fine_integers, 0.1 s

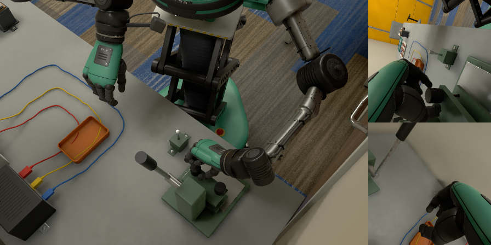R 488 -23 283, 0 0 -100, 100 0 0, 13, tips 15 27 124, 15 66 125, 6 43 75, -10 40 67, -21 39 60. L 532 187 107, 31 -38 -87, 66 75 -9, 19, tips 15 -23 124, 15 -71 125, 6 -43 74, -10 -41 64, -22 -40 58. Base. Camera 853 309 958, -45 -20 -87, -35 94 -4
48826,-2264,28260,22202,22200,-2,1283,1467,2682,12409,1543,6585,12495,607,4345,7461,-1008,4039,6662,-2143,3913,6001,53233,18737,10675,9130,25164,-3553,1948,1501,-2276,12392,1537,-7118,12513,615,-4331,7363,-1012,-4076,6389,-2163,-3953,5786,0,0,0

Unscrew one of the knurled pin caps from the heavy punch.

48839,-2310,28251,22208,22211,0,1294,1478,2657,12412,1522,6634,12501,600,4337,7462,-1010,4040,6664,-2115,3915,6013,53262,18645,10565,14332,23196,-4685,1952,1510,-2252,12378,1493,-7132,12556,604,-4348,7399,-1014,-4085,6527,-2155,-3963,5865,-17,-7,-1
